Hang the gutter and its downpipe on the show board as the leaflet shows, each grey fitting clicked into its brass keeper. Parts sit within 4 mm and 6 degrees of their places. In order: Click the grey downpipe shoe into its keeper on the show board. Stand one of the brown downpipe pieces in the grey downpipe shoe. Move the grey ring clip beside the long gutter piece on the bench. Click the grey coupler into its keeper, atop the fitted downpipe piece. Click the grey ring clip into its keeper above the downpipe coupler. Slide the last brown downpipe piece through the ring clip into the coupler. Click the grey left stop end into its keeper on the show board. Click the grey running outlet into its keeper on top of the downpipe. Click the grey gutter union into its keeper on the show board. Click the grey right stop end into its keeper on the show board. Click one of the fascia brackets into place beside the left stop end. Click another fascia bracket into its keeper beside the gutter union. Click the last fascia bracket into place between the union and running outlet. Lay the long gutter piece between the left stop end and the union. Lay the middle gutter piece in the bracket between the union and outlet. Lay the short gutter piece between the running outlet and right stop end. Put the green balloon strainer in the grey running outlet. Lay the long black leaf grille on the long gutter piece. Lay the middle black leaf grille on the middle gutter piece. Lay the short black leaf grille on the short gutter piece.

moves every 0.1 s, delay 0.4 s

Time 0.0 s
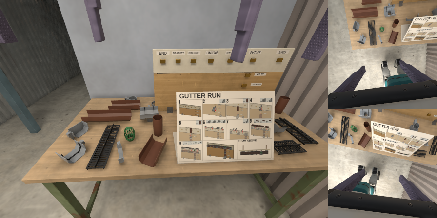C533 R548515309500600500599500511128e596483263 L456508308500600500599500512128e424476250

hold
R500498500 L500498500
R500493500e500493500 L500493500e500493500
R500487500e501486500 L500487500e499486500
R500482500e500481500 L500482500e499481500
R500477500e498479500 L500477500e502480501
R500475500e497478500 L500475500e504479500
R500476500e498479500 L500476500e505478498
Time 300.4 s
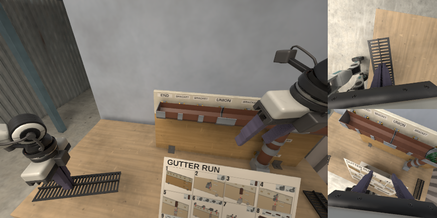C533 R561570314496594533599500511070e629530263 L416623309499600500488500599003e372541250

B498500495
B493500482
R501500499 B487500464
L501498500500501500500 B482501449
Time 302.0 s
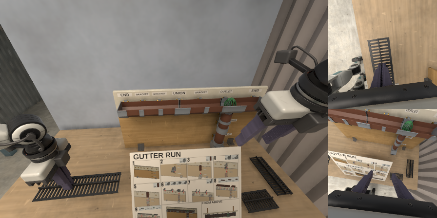C533 R561570314496594534599500511070e629530262 L416623310500600500489500599003e373541248

B528500495
L500499498 B512500498
hold
hold
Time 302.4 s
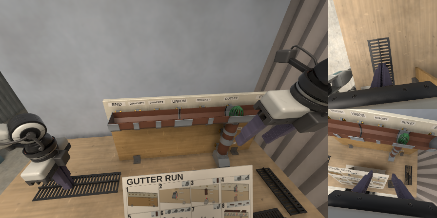C533 R561570314496594533599500511070e629530261 L416623309500600500489500599003e373541247

hold
hold
hold
hold
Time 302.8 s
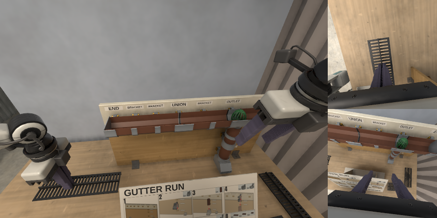C533 R561570314496594533599500511070e629530263 L416623309500600500489500599003e372541250

L501486500
L503472500
L510459501
L518452502
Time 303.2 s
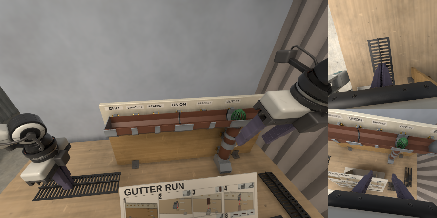C533 R561570314496594533599500511070e629530263 L416623309500600500489500599003e372541250

L529452504
L538457504e517480523
L544461505e522477526
L546464506500499499500
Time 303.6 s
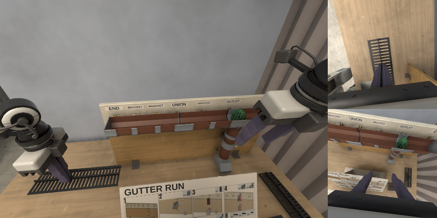C533 R561570314496594533599500511070e629530263 L419609310500600500489500599003e373538250

L547466507
L546466510
L544466517
L542468524
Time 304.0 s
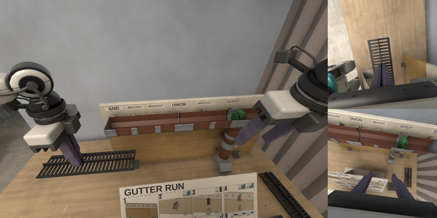C533 R561570314496594533599500511070e629530263 L434593311499600500489500599003e380529260

L538471533
L533474539
L525478543501499499500
L519483544
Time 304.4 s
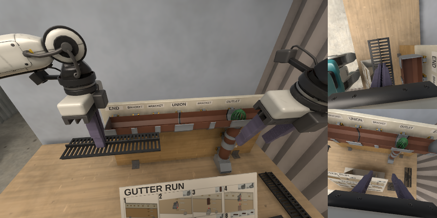C533 R561570314496594534599500511070e629530263 L456575318500600500488500599003e394520272

L513491540
L508499532
L503511521
L500520511
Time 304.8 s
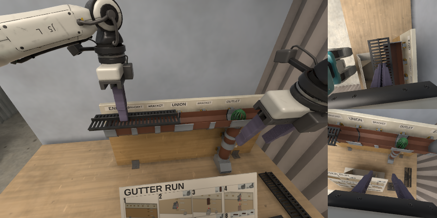C533 R561570314496594534599500511070e629530263 L469564335501600499487501599003e416515282

L499518505
L499511502
L500505501
L499503500
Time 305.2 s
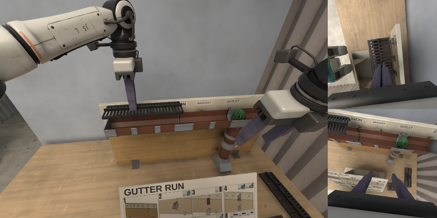C533 R561570314496594534599500511070e629530263 L473566346501600499487501599003e431516286

hold
hold
hold
hold
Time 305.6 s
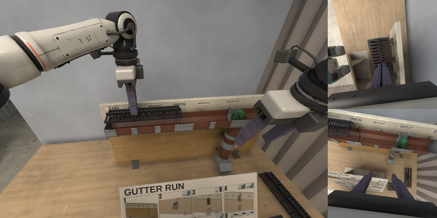C533 R561570314496594533599500511070e629530263 L473570348501600500487500599003e430519287

hold
L501504500
L501509501
L500512501
L500511500
L500509500
L499508500
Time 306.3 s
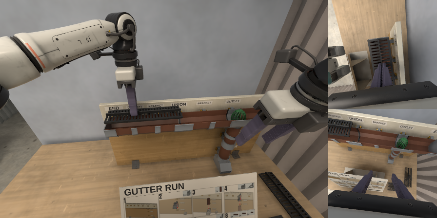C533 R561570314496594533599500511070e629530263 L473571347501600500487500599003e430519287

L499506500
L500504500
hold
hold
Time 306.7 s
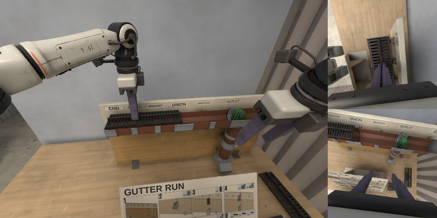C533 R561570314496594533599500511070e629530263 L473576348501600500487500599003e429521288

hold
L500500500500501500519
hold
hold
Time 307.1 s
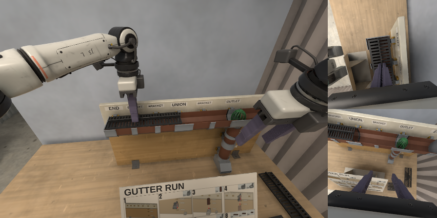C533 R561570314496594533599500511070e629530263 L473578348501600500487500599003e428522288

hold
hold
hold
hold
hold
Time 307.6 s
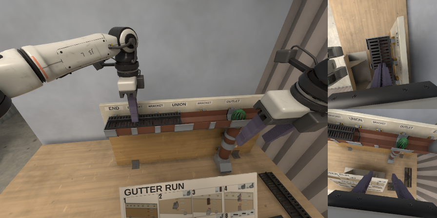C533 R561570314496594533599500511070e629530263 L473578348500600500488500599003e428522288

R509509501499500500460 L499487500
R519520502497500500460 L497474498501502500500
R529530503496499499460 L491473490503509501500e486483493
R536536505496499499500 L482480482504516502500e468484487
R539539505495500499477 L471490473505524502500
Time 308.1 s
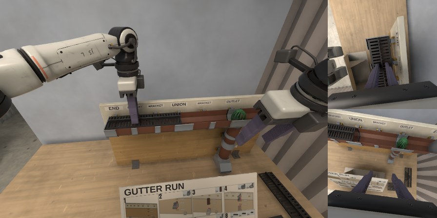C533 R561570314496594533599500511070e629530263 L473578348501600500488500599022e428522288

R540540505495500499500 L464498465506531503500
R540541505495500499500 L459502461506535504500
R540541505495500499500 L458503459506537505500
R540540505495499499500 L458503459506537507500
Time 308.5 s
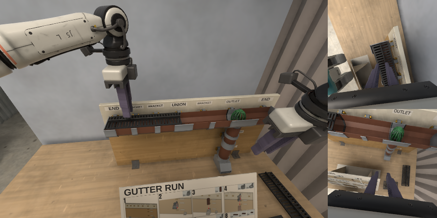C533 R575584316496596527599500512030e634537254 L467568342499600505506495600022e421516284

R540540505495499499500 L458504459506536508500
R541541505495500498500 L459503461506535509500
R541541505495500498500 L461503463505533510500
R540540506495499499500 L466502468504528509500
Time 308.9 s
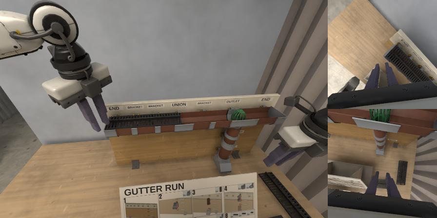C533 R590600318497598520599500512026e637542244 L452568327499599516551487585022e395517271

R540540506495499499500 L472502473503524508500
R539540506496500499500 L477502478502519508500
R538540506496500499500 L482501483502514506500
R533539505496500499500 L488500489501510504500
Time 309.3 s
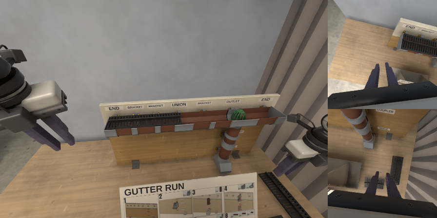C533 R609619320498599511599500514026e637543243 L434569310497596528588490546022e375524251

R525537504497500499500e493506523 L493501494500506503500
R515533503e494504517
R507526502500500499500 L499500499e500497498
R503518501
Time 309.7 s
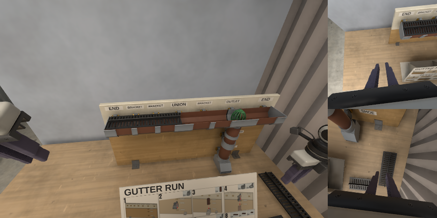C533 R628639323499600502599501515026e635545250 L423570299496594534599499515022e368529236

R501511501
R500505500
R499502500
hold
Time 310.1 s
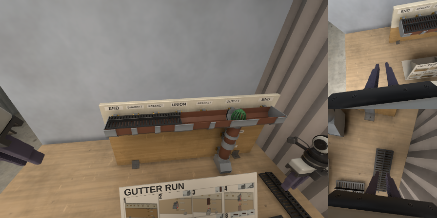C533 R634652324500600500599500515026e632548258 L422570298495594534599501512022e367530233

hold
hold
R499511498
R498521496500499500500
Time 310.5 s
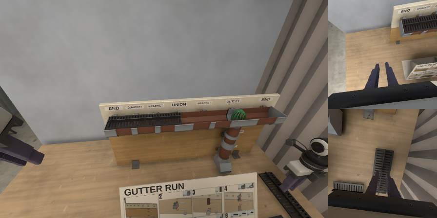C533 R634655324500600500599500515026e632549259 L422570298495594534599501512022e367529233

R498520498
R499512500500500500474
R500506500
R500503500
hold
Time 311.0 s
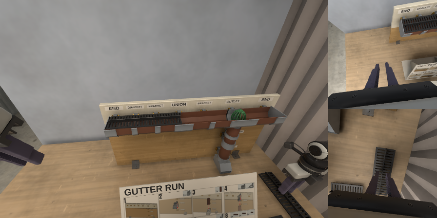C533 R633659323500600500599500515026e631550260 L422570298495594534599501512022e367529233

hold
hold
hold
hold
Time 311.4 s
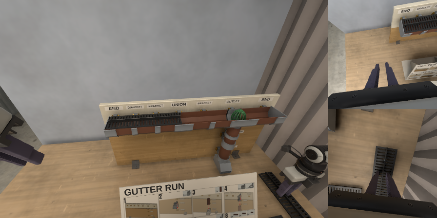C533 R633663323500600500599500515026e630552262 L422570298495594534599501512022e367529233

hold
R500487500
R500472500
R499458500
R499448500
R500443500
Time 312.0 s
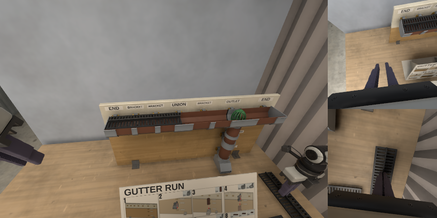C533 R633663323500600500599500515003e630552262 L422570298495594534599501512022e367529233

R500443500
R498443500499499500500
R495442500499498500500
R491443500499495500500
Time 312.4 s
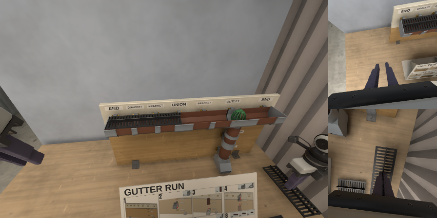C533 R633649323500600500599500515003e634547254 L422570298495594534599501512022e367529233

R486445500499493500500
R480447499499490500500
R474449498500486501500
R468452498500483501500e496491509
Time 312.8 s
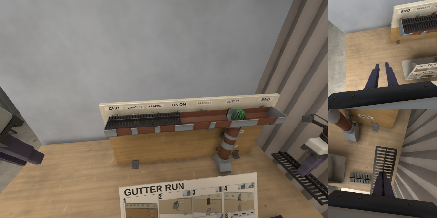C533 R632620323500600500599500517003e636543248 L422570298495594534599501512022e367529233

R464456498499481500500e495488514
R459459499499479500500e493487519
R456463500499478500500e491487522
R454466504500477500500e488485526
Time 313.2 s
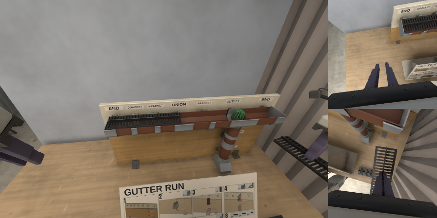C533 R624596322500600500595500532003e636541249 L422570298495594534599501512022e367529233

R452470509500476501500e485483529
R451474514500475501500
R450479519500475500500
R450484525500476500500e471477534
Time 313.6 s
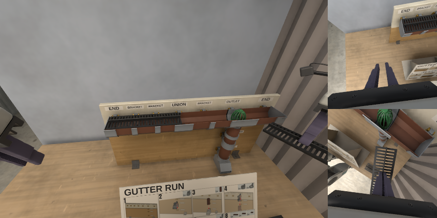C533 R606577322501600500580500560003e633535256 L422570298495594534599501512022e367529233

R451489529500477501500e467472531
R453493532500478501500e464477530
R454496535501479500500e459484532
R455498536501479500500
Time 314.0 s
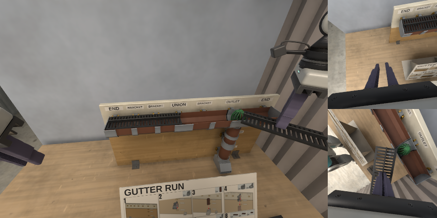C533 R585566327501600500552500585003e624528271 L422570298495594534599501512022e367529233

R457500535501479501500
R462504531501482501500
R469509526501486500500
R479516517501490500500
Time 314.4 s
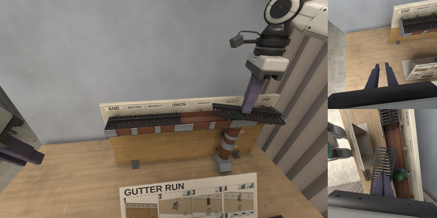C533 R566562339501600499524501597003e607518285 L422570298495594534599501512022e367529233

R489521510501495500500
R497518505501498501500
R500511501
R501505500
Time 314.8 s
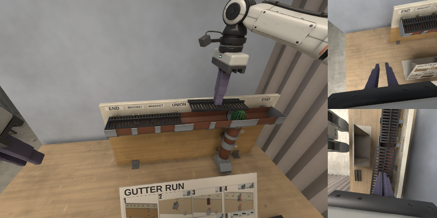C533 R546564354501600499492501600003e588517296 L422570298495594534599501512022e367529233

R500502500
hold
hold
hold
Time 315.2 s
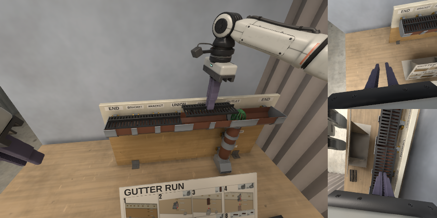C533 R543571357500600500487500599003e587521298 L422570298495594534599501512022e367529233

R501505499500501500500e502498499
R501510498
R501511498500501500500
R500511499
R500510500
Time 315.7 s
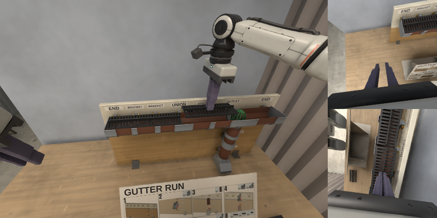C533 R543572357500600500487500599003e587521298 L422570298495594534599501512022e367529233

R500508500
R500505500
R500503500
hold
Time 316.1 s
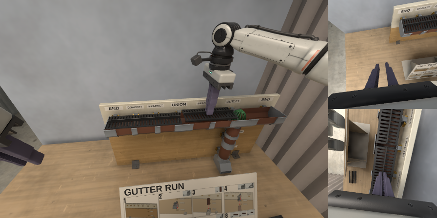C533 R544577356500600500489500599003e589522298 L422570298495594534599501512022e367529233

R500501501
hold
hold
R500501500500500500519
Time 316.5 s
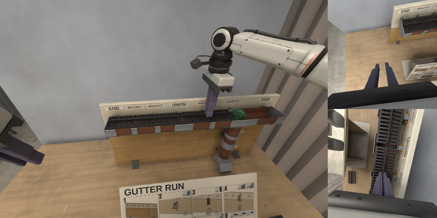C533 R543579356500600500488500599003e589523298 L422570298495594534599501512022e367529233

hold
hold
hold
hold
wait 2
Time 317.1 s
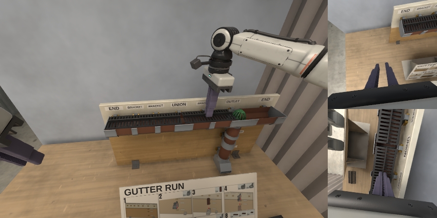C533 R544579356500600500488500599003e589523298 L422570298495594534599501512022e367529233

hold
R501487500500501500504
R502475499500503500500
R505473492500510500500
R511480485500520500500
R519491477500531500500e528494484
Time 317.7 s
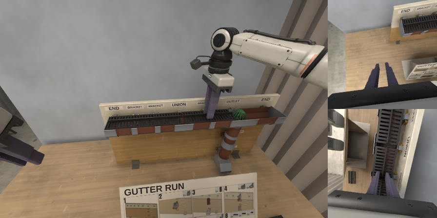C533 R544579356500600500488500599022e589523298 L422570298495594534599501512022e367529233

R524500470500540500500e536497479
R526504466499544500500e538501476
R527506465499546500500e536503475 L500500500
R527509465499546500500e534506474
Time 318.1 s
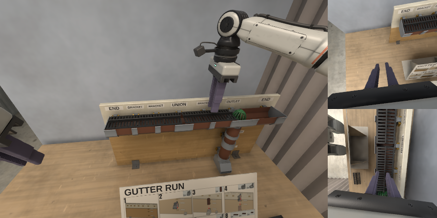C533 R546569353500600500505500600026e592519296 L422570298495594534599501512022e367529233

R527511465499546500500e532507472
R527515465499547500500
R526517466499547500500
R527520466499546500500
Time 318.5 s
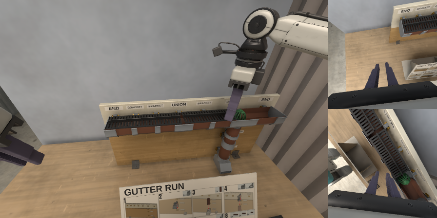C533 R558570339500600501564500577026e608519285 L422570298495594534599500512022e367529233

R527523466499546500500
R527528466499546500500
R527532465499546500500
R526536466499545500500
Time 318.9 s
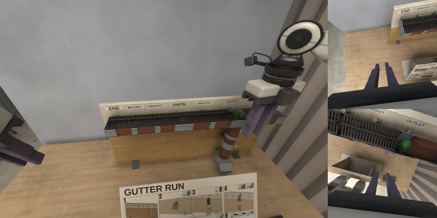C533 R569576324500600501599500516026e622524272 L422570298495594534599500512022e367529233

R525540468500543500500
R522545472500539500500
R519549475499534500500
R516552480499527500500e502515468
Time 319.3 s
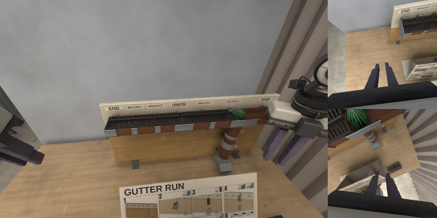C533 R582588308500600500586500449026e633534255 L422570298495594534599500512022e367529233

R513554484500521500500e501512476
R508556490501515500500
R505557493500509500500
R503553497
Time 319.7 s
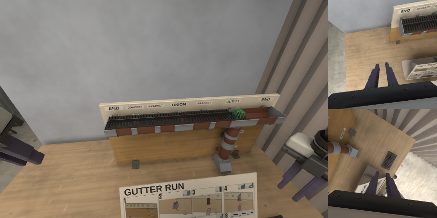C533 R590605297500600500547500412026e638544237 L422570298495594534599500512022e367529233

R502548499500501500500
R500540500
R500531501
R500520501
